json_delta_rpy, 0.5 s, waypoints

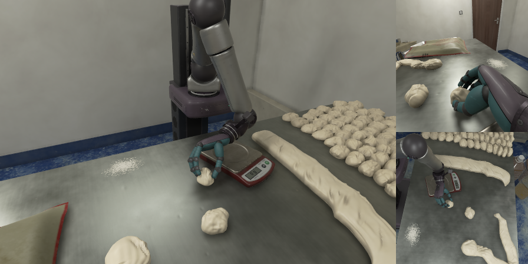R 459 -188 829, 60 -44 -67, -38 -89 24, 34, tips 16 19 124, 21 67 125, 4 69 125, -13 65 122, -28 65 109. Camera 952 -444 1286, -79 37 -50, 42 91 1

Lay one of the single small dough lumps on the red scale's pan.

{"arm": {"position": {"x": -2.6, "y": 11.5, "z": 40.5}, "rotation": {"roll": -0.1, "pitch": 0.0, "yaw": 0.0}, "grip": 0.31, "thumb": {"thumb_x": -0.3, "thumb_y": 3.2, "thumb_z": -0.5}, "index": {"index_x": 0.0, "index_y": -0.5, "index_z": -0.1}, "middle": {"middle_x": 0.1, "middle_y": -1.2, "middle_z": -0.3}, "ring": {"ring_x": 0.3, "ring_y": -1.1, "ring_z": -0.4}, "little": {"little_x": 0.1, "little_y": -0.2, "little_z": 0.0}}}
